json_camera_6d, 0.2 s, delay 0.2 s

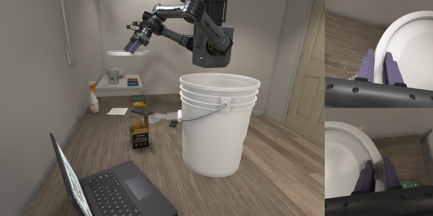R -270 -442 1403, -65 75 7, -27 -32 91, 21. L -189 -352 1154, -66 75 8, -27 -33 90, 21. Base. Camera 489, 0 -94 -33
{"right": {"position": [-0.270, -0.442, 1.403], "rotation": [-0.708, -0.577, -0.407, -0.266, -0.315, 0.911], "gripper": 0.021}, "left": {"position": [-0.189, -0.352, 1.154], "rotation": [-0.705, -0.572, -0.419, -0.271, -0.329, 0.905], "gripper": 0.021}, "base": [0.000, 0.000, 0.000]}

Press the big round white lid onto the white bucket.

{"right": {"position": [-0.270, -0.442, 1.403], "rotation": [-0.702, -0.571, -0.426, -0.285, -0.323, 0.902], "gripper": 0.000}, "left": {"position": [-0.190, -0.352, 1.151], "rotation": [-0.699, -0.576, -0.423, -0.285, -0.319, 0.904], "gripper": 0.000}, "base": [-0.045, 0.106, 0.041]}
